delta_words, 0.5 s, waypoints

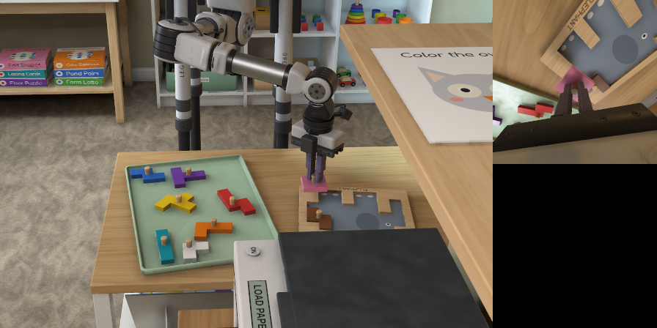R 165 804 1347, 0 100 -1, 79 -1 -62, 12. Base. Camera 903, 0 50 87, 100 -1 0

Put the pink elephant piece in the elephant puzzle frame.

R right 44 down 15 away 38 cw 7 close 12 B500500500
